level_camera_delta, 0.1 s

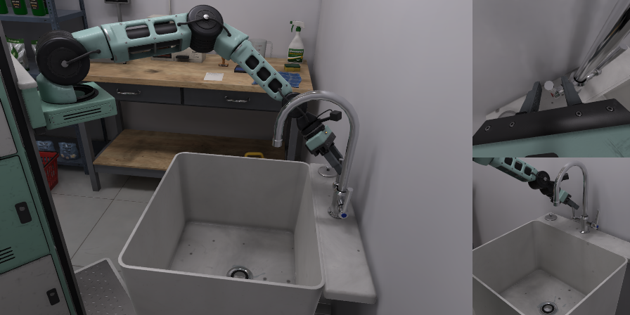R 318 513 853, 62 68 -39, -43 -12 -89, 40. Camera 1487, 1 50 87, 100 -3 0

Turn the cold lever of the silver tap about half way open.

R499500501500500500500
